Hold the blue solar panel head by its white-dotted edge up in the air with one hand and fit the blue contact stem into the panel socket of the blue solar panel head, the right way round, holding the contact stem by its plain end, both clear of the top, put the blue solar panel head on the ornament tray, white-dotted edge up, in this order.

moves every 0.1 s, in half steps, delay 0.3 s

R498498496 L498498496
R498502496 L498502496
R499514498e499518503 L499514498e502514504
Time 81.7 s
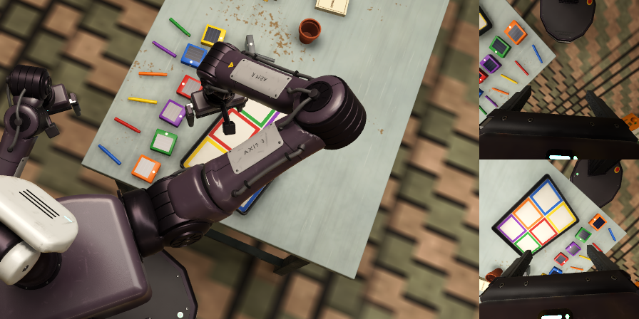C573 R517828370500600500406500466110e555707328 L422837367500600500406500466110e395812287

R499528498e499534503 L499530498e502530504
R500540496e499544503 L499542498e501540502
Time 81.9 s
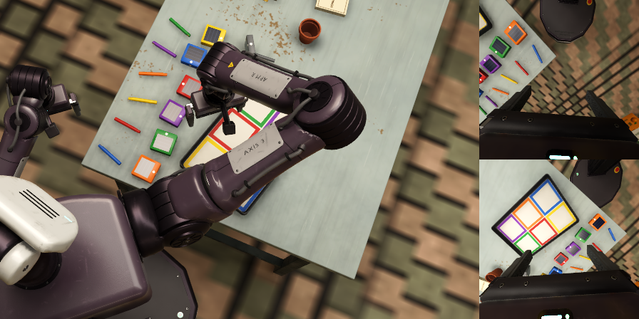C573 R517828370500600500406500466110e555707328 L422837367500600500406500466110e395812287

R499550498e502550508 L499550498e502542499
R498550496e502552508 L498550496e502542499
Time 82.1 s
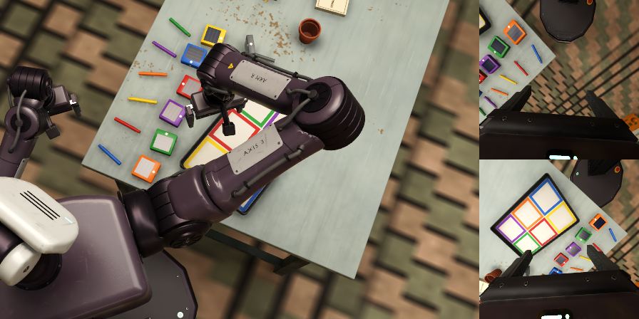C573 R517830370500600500406500466110e555709329 L422839367500600500406500466110e395814287

R498542496e502546504 L498542496e501540502
R498536496e498540501 L498536496e502538504
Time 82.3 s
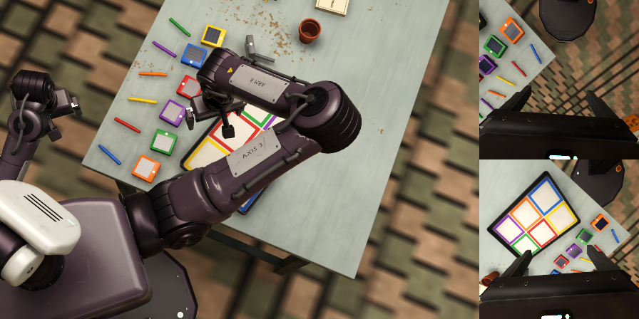C573 R517835370500600500406500466110e555714329 L422844367500600500406500466110e395818287

R498534496e498540501 L498534496e502538504
R498536496e501542502 L499538498e502538504
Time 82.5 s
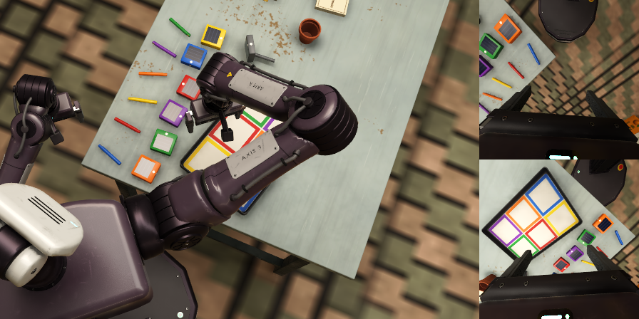C573 R517841370500600500406500466110e555719329 L422850367500600500406500466110e395823286

R499538498e501542502 L499538498e502538504
R501536497e499540503 L499536498e502538504
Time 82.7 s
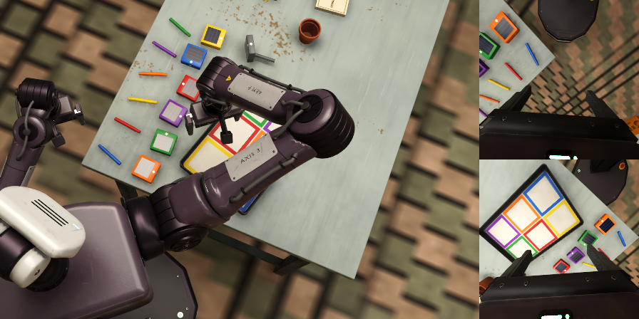C573 R517845370500600500406500466110e555724329 L422854367500600500406500466110e395827286

R501534497e498538501 L499536498e502538504
R498528496e498534496 L499528498e501538506
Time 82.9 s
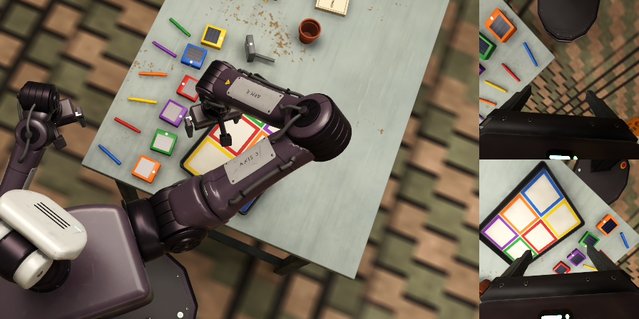C573 R517849370500600500406500466110e555728329 L422859367500600500406500466110e395832286

R498514496e498522496 L498514496e501526506
hold
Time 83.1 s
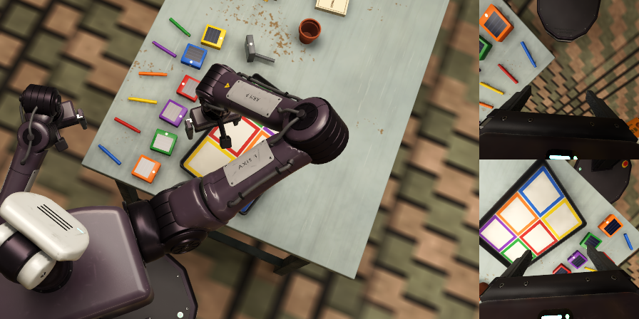C573 R517854370500600500406500466110e555732329 L422863367500600500406500466110e395836286

hold
hold
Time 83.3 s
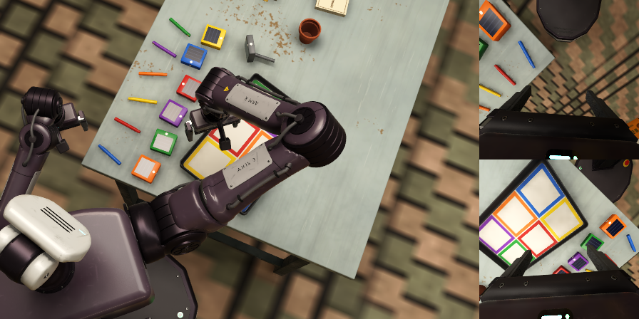C573 R517857370500600500406500466110e555736329 L422866367500600500406500466110e395840286

hold
R500500500502500499460 L499502498500500500460
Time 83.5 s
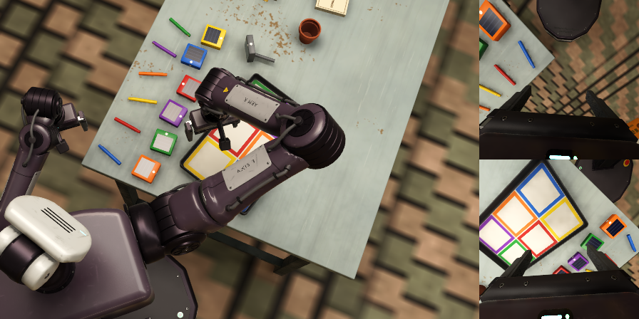C573 R517856370500600500406500466110e555737328 L422865367500600500406500466110e395842287

R503502505507504501460 L498500501506506504460
R508506512513508505460 L497500504512512507460
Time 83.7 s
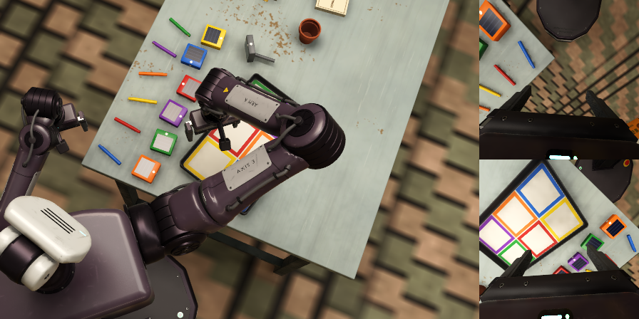C573 R517857370500600500406500466110e555737328 L422866367500600500406500466110e395842287

R512510521519510509500 L498500505519516511460
R514514529524514509500 L497500508524520513460
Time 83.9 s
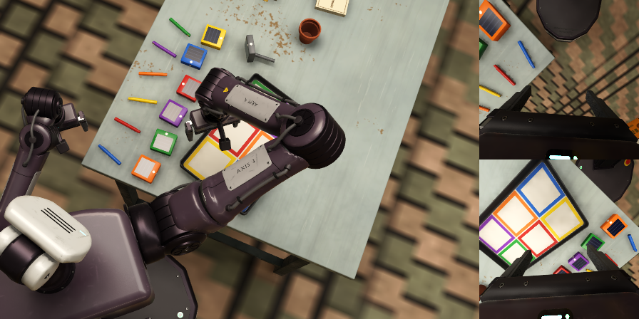C573 R518857370500600501406500466110e555737328 L422866367500600500406500467110e395842287

R512518534527518510465 L498500510524524513460
R506522537526520512500 L498500510524524513460
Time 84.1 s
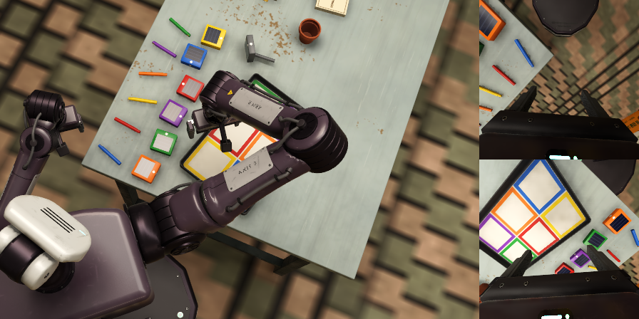C573 R519858372498600506405500470110e556737326 L422866368496600506404498472082e393842286

R495528542524522513500 L499500512524526513462
R486532546520522515500 L499500512524526513500
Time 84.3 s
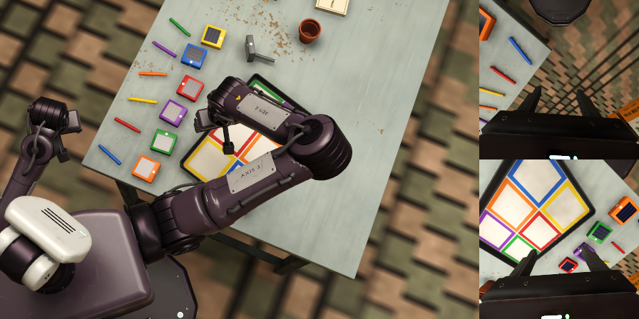C573 R520860376495599516403499475082e558738324 L422866369492598516402495480069e389842285

R472528557516524515500 L500498509523526511500
R459522568510526513500 L502496508521528512500
